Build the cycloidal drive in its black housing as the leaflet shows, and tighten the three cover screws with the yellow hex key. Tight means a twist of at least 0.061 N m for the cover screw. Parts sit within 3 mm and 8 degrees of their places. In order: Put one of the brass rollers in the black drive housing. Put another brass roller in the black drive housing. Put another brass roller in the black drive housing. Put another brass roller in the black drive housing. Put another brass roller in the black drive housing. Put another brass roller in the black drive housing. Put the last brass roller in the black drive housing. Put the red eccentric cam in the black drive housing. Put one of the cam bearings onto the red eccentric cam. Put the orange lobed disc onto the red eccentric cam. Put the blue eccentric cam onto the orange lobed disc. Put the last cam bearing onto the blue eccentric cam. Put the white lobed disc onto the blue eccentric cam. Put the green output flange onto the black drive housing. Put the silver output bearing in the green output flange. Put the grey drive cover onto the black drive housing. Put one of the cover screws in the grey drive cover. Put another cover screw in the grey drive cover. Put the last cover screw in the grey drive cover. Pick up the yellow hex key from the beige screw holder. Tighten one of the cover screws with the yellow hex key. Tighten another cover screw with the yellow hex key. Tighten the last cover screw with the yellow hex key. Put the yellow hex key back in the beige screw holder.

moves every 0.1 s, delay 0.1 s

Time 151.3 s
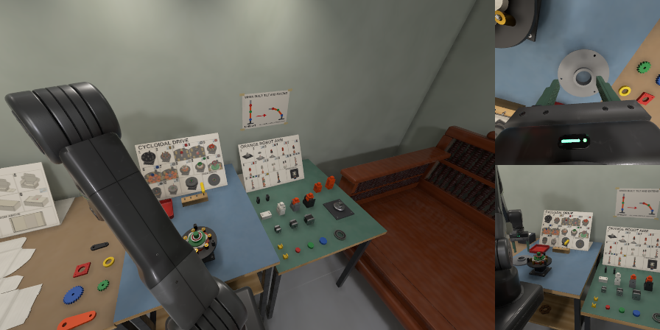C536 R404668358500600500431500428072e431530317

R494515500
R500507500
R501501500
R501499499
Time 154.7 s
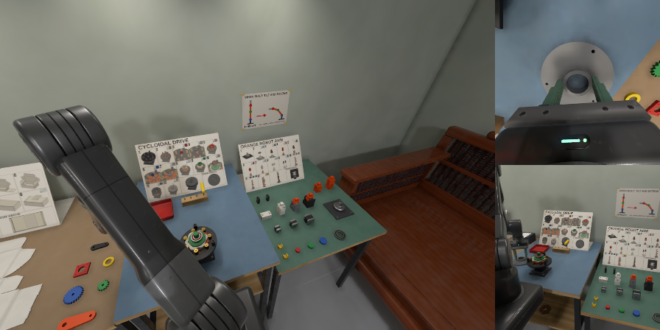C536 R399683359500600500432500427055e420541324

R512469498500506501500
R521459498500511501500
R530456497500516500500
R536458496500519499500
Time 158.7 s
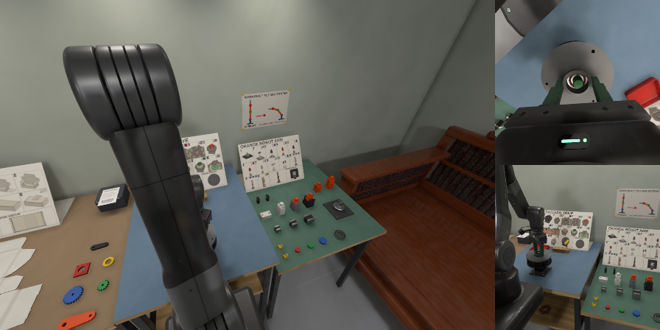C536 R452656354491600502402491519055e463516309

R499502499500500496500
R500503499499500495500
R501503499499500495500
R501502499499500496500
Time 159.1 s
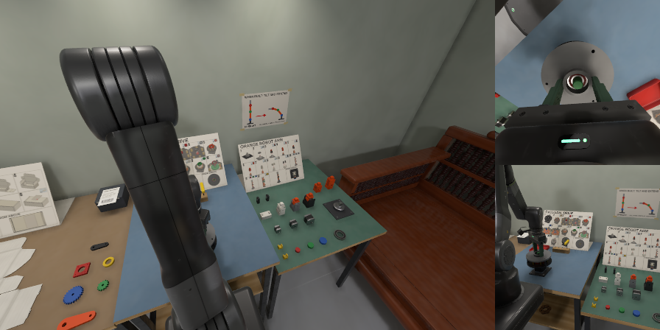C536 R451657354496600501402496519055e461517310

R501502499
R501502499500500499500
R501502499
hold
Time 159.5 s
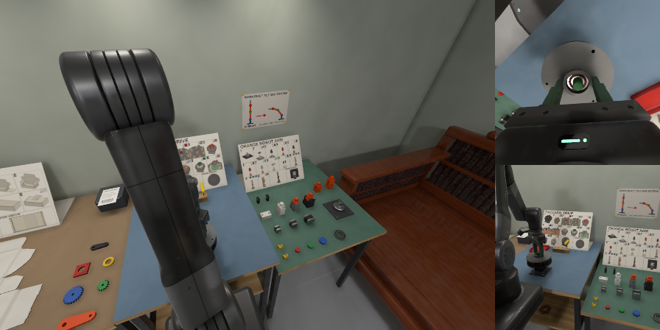C536 R451658354500600500402500519055e460518311

hold
R500499500
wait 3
R501500499500500500515
hold
hold
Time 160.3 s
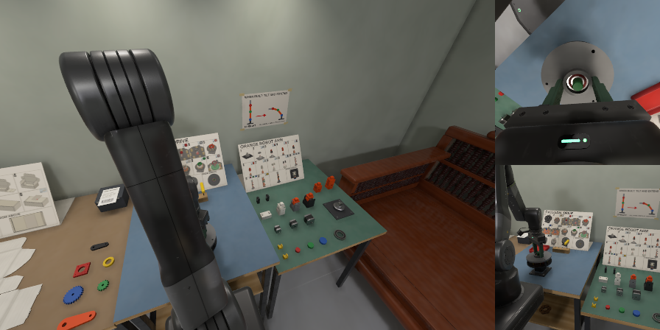C536 R451658354500600500402500519055e459518311

hold
hold
hold
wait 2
R500493500
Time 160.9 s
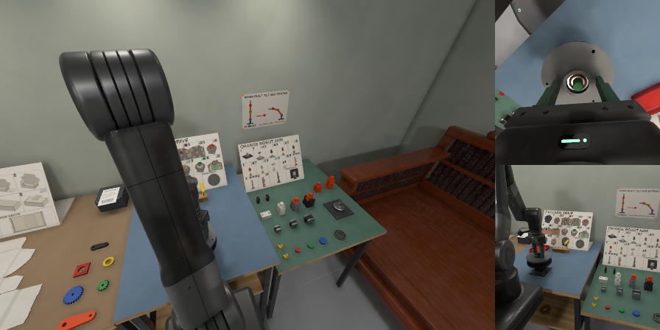C536 R452658354500600500402500519070e459518311

R499486501
R497480507500499500500
R495478513
R497485511500499500500
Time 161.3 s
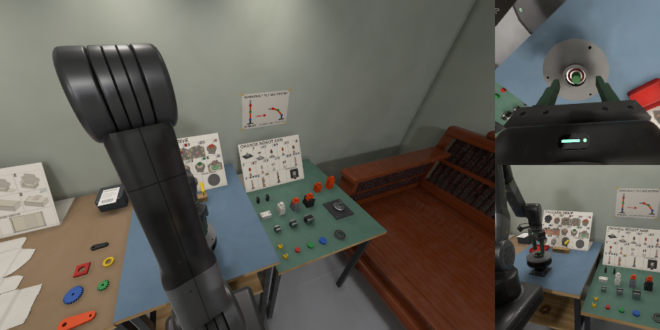C536 R450652356500600500402500518070e462516307

hold
hold
hold
R492501519500498500460
R485503540500496500460
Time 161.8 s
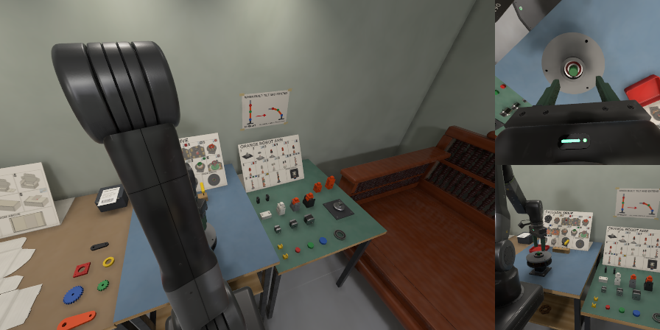C536 R450649358500600500402500518070e463516306

R483506549500495500460
R483507548501494500460
R483506548501494500475
R483506548500495501500
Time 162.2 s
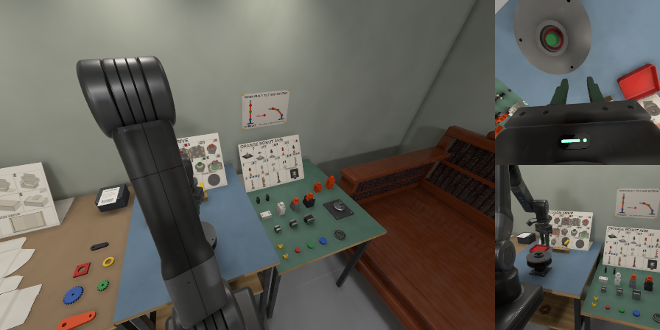C536 R443652377500600500401500510030e457521320

R483506548500495501500
R483506548501495500500
R482506547501494500500
R483506546501494500500
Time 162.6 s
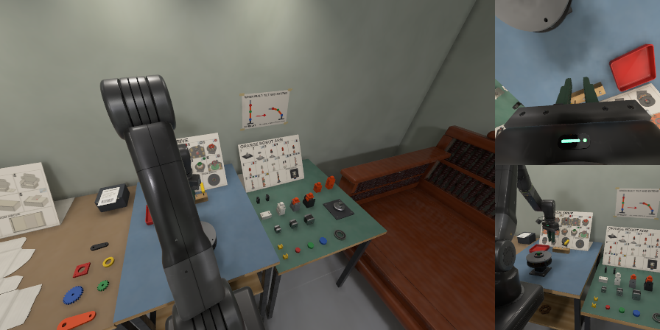C536 R436654398500600500400500502022e451530334

R484508545501495501500
R486512541501496501500
R490522528500497500500
R495529514
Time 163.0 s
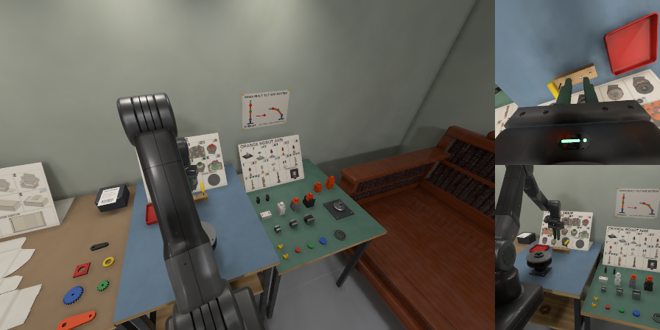C536 R429659418499600500400499495022e446542347

R498525504
R500516500
R500507499
hold
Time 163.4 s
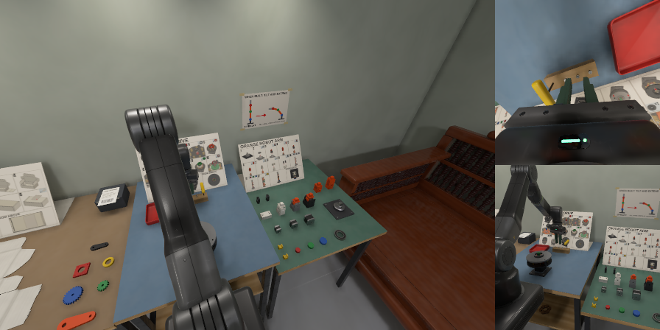C536 R428669422500600500400500493022e443549353

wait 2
R501500499
hold
R501505499
R500510500
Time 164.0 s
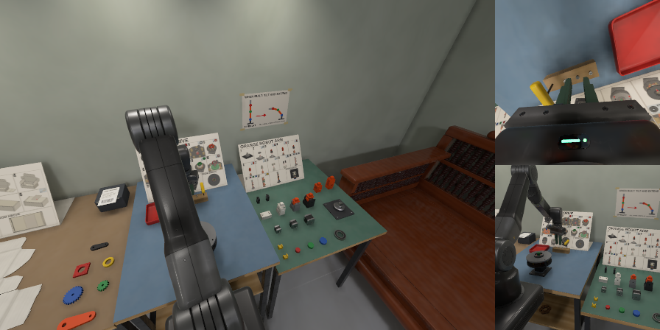C536 R428670422500600500400500493022e443550354

R500513500
R500512500
R500509499
R500506499
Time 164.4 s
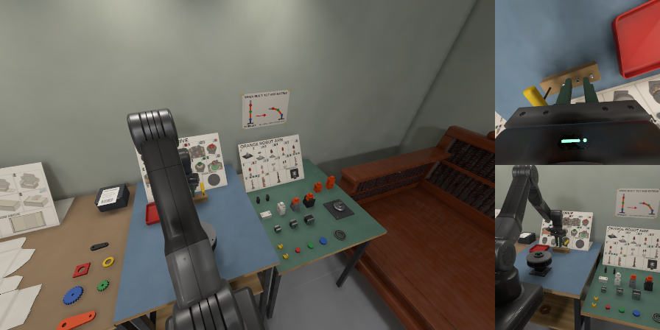C536 R428675422500600500400500493022e442553356

R500503499
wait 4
R501499499
hold
R501499499
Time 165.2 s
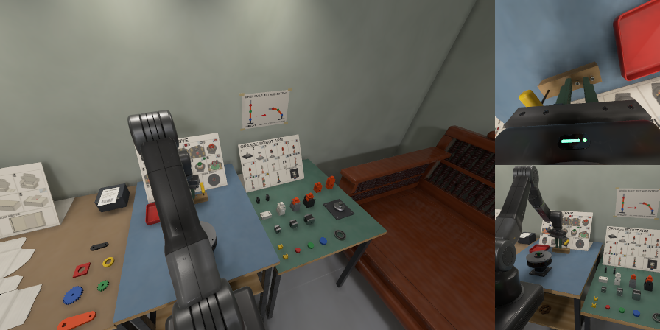C536 R427677422500600500400500493022e442553357

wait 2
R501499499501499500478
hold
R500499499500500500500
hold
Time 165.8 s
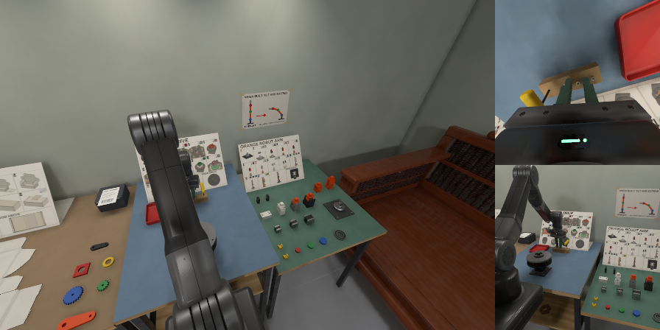C536 R428677422500600501400500493022e442553356

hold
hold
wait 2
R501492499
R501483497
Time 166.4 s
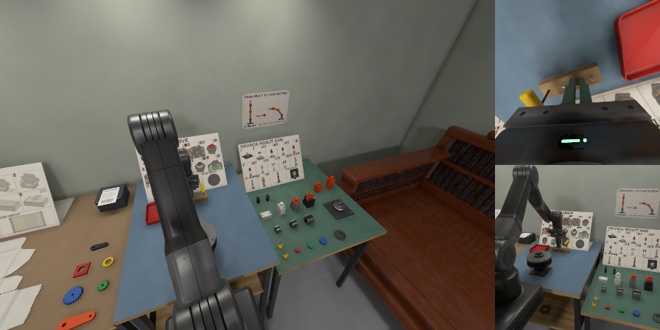C536 R428676422500600500400500493007e442553356

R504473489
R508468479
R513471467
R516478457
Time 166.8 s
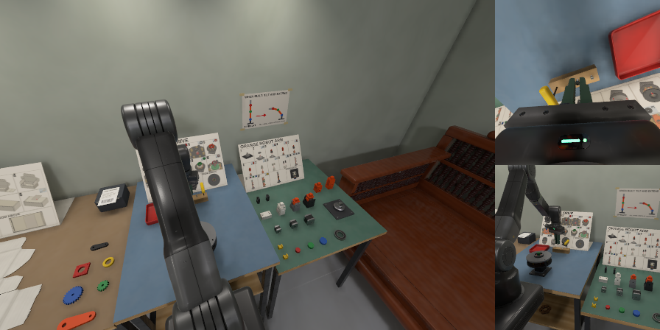C536 R430665416500600501400500493008e445545350

R518482452
R518483451
R518483452
R517483452
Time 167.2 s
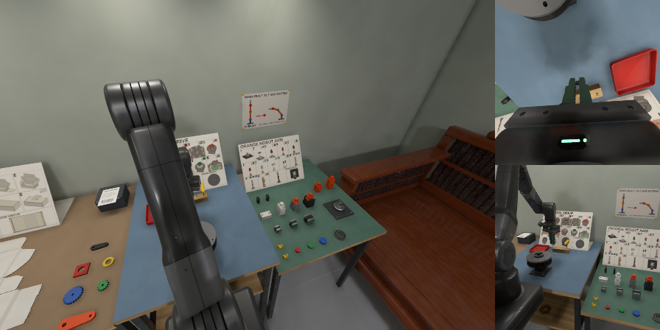C536 R437657395500600501400500493007e450532336

R518483452
R517484453
R515491459
R512500468500500500500
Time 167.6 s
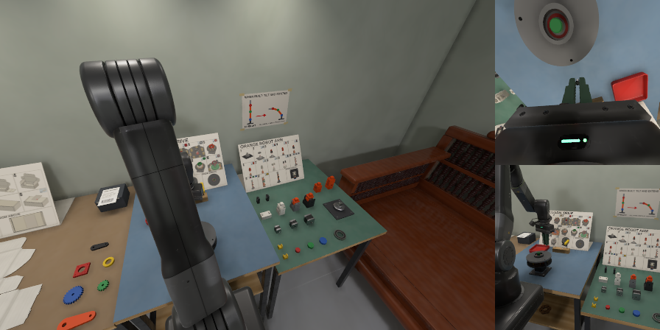C536 R444651375500600501400500493007e457521320

R507507481
R503510491
R501508497
hold
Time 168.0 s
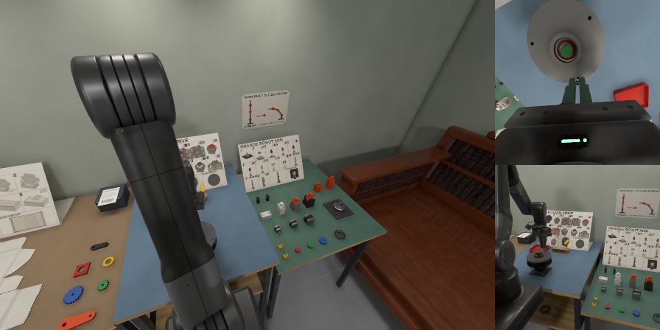C536 R447654368500600501400500493007e459519315

hold
hold
R501501500
R500503500
R500504500
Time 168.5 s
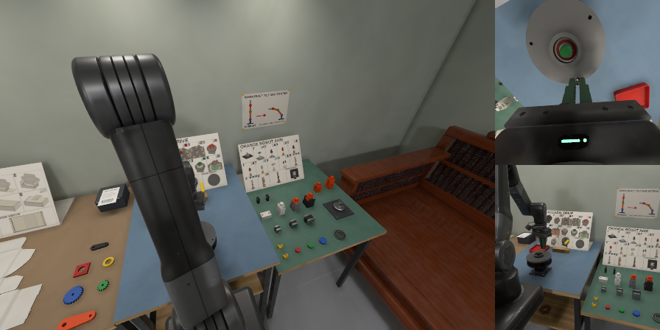C536 R447654368500600501400500493007e458520316

R500504500
R500505500
R500505500
R500505499
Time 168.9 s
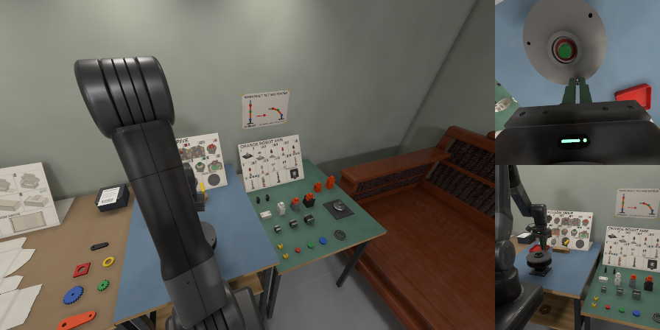C536 R446656369500600501400500493007e457521318

R501504499
R501503499
R500501499499501500500
R500499499500500500500
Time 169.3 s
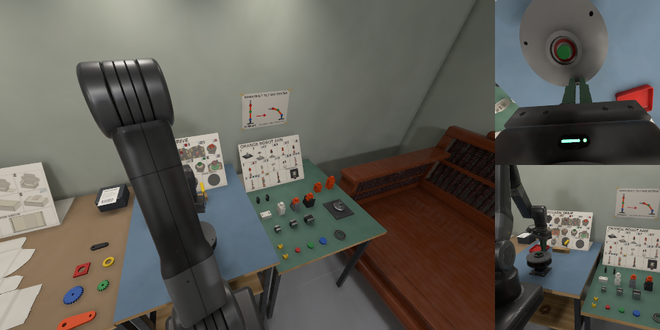C536 R446658369500600501400500493007e457521319

hold
hold
hold
hold
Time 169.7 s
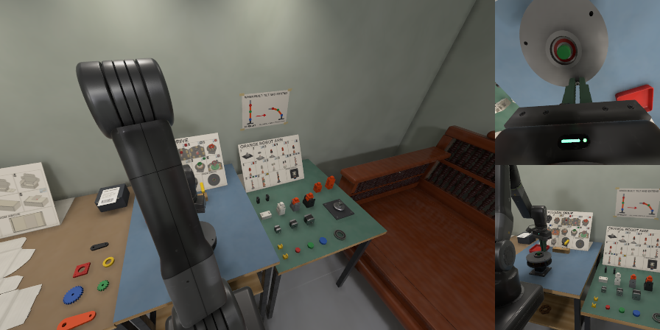C536 R446658369500600501400500493007e456521319

hold
R501499499499501500515
hold
R500499499500500500500
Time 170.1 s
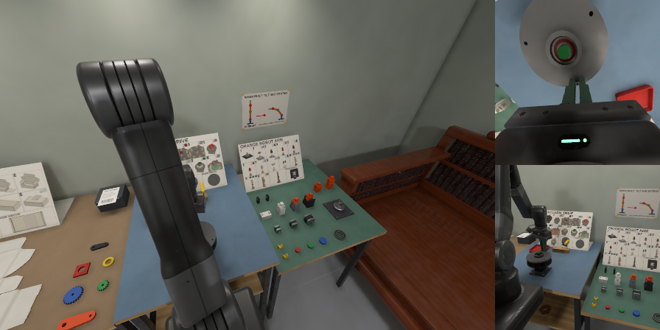C536 R446658369500600501400500493007e457521319

hold
hold
R501500500
hold
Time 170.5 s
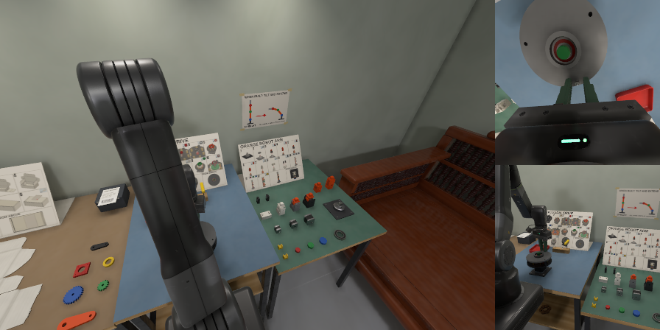C536 R446658369500600500400500493022e457521319

hold
hold
R500492499
R499484501
R496480507
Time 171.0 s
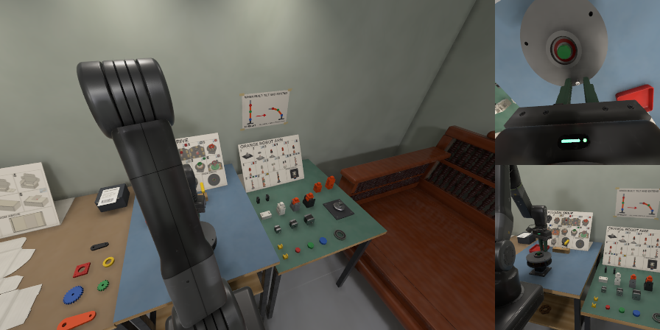C536 R446657369500600500400500493022e457521318

R492482516
R486493529
R480506539
R477513544
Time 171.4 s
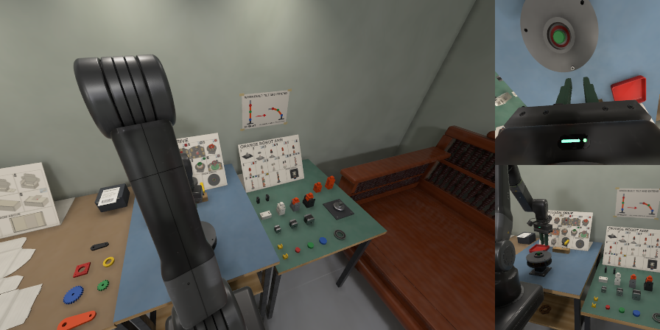C536 R443650376499600501400500493022e457521318

R477514545
R477514545500500500500
R477514545
R477514545
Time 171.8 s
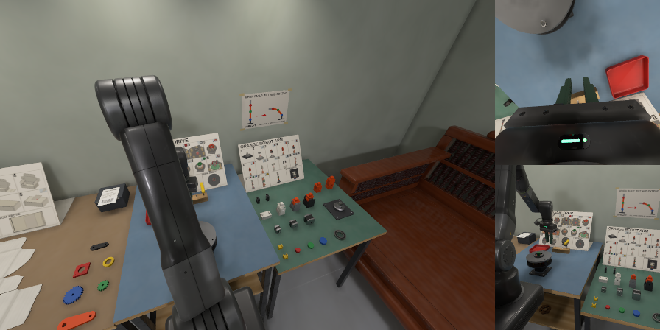C536 R433656396500600500400500493022e449531334

R477514544
R480518538
R484521531
R491519518
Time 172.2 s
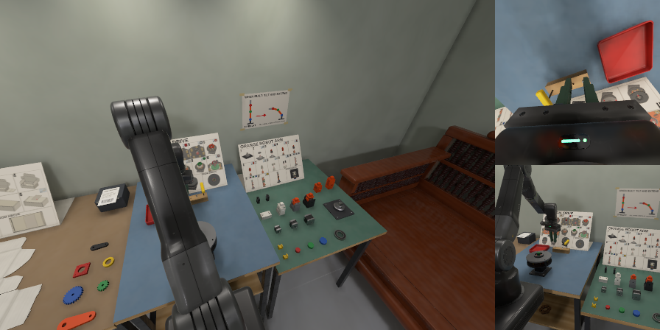C536 R423664414500600499400500493022e442544347

R497514507
R500507501
hold
hold
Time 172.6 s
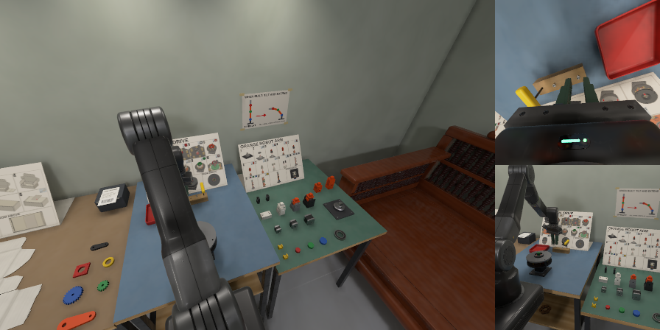C536 R421670420500600500400500493022e439550352

hold
R500504499
R499510499
R499512499
R499511499
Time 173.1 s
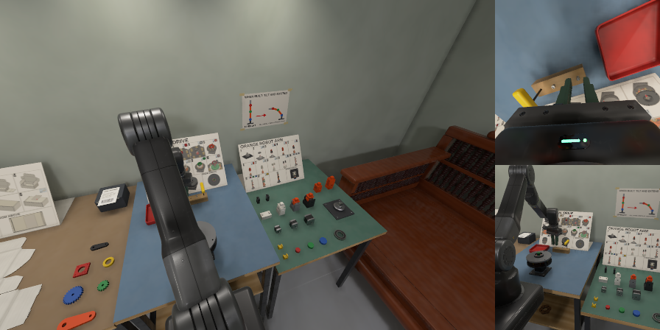C536 R421673419500600500400500493022e439551353

R500508499
R501506499
hold
hold
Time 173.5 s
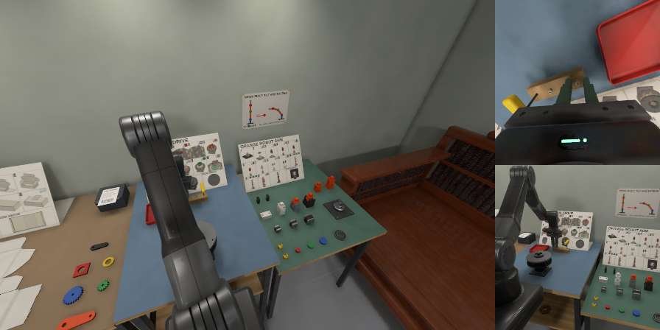C536 R420677419500600500400500493022e438554355

hold
R500499500500500500478
hold
hold
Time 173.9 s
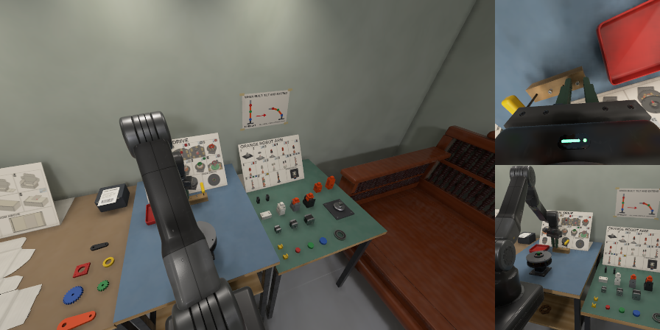C536 R420677420500600500400500493022e438554355

hold
hold
hold
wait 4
R501492499
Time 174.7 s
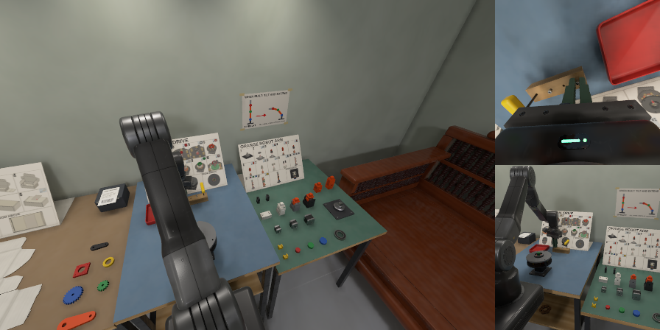C536 R420677420500600500400500493007e438554355

R501484497
R504474489
R506470479
R510473466
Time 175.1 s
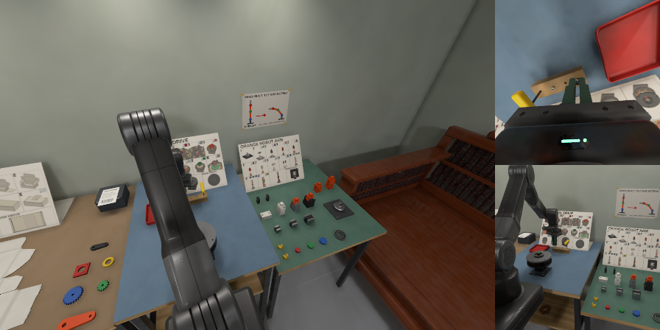C536 R421671418500600500400500493007e440549351

R513481455499500500500
R514485450
R514486450
R514485450
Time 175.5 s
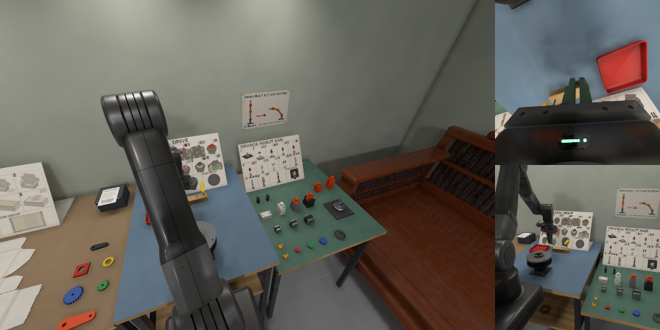C536 R425661400500600500400500493007e444536339

R514485450
R515486450
R514486450
R514487450
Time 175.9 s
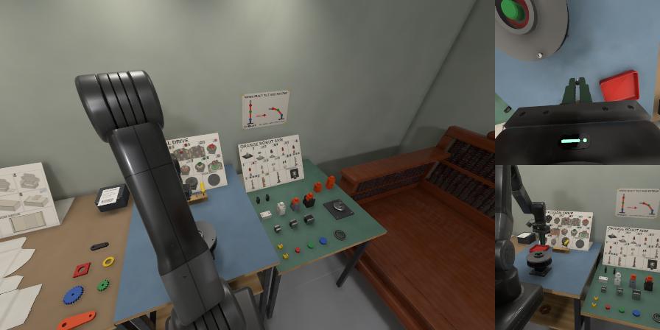C536 R431655379500600500400500493007e450525323

R515489449
R515490449
R514492451
R512499457
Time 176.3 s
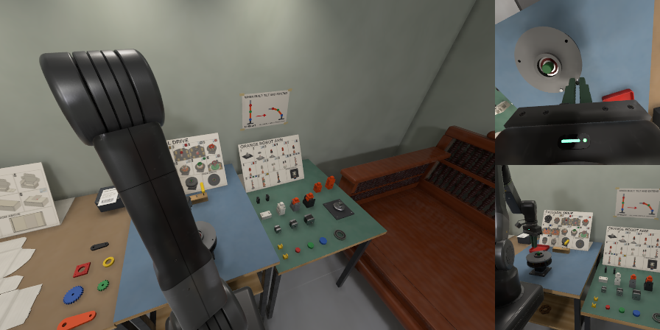C536 R437650357500600500400500493007e458517307

R510506465
R506511479
R503512491
R501508498
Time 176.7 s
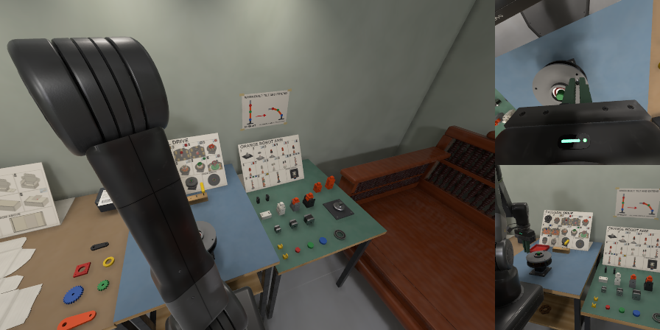C536 R441652343500600500400500493007e461515299

hold
hold
hold
hold
hold
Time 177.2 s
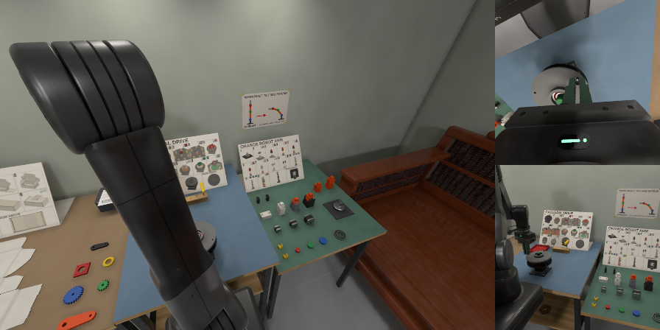C536 R441654342500600499400500493007e460515300

R500500501
hold
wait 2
R500501499
R501503499
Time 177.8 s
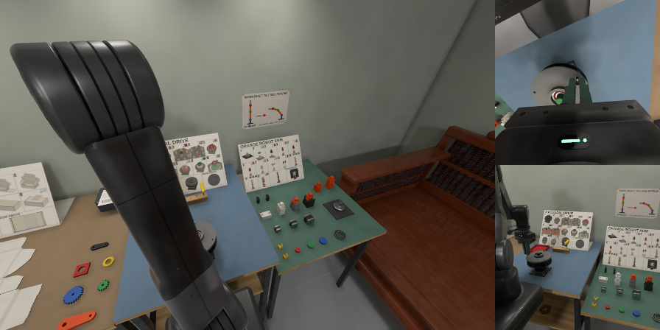C536 R441654342500600499400500493007e459515301

R501504499501500500500
R501505499
R500505499
R500505500
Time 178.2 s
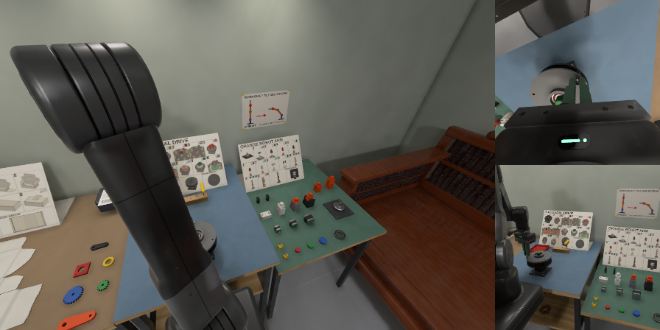C536 R441656342500600500400500493007e458516302

R501504500
R501504500
R500503500
R500502500
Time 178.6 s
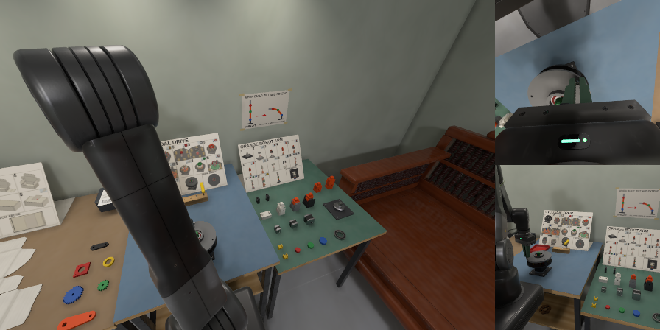C536 R441658342500600500400500493007e456517304

R501500500
hold
hold
hold
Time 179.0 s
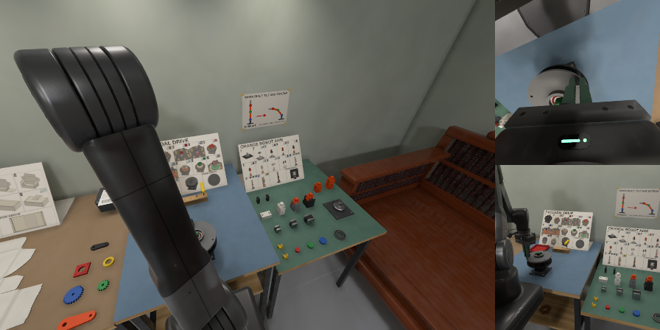C536 R441658342500600500400500493007e456517304

hold
hold
R501500499500500500515
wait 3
R500499500
hold
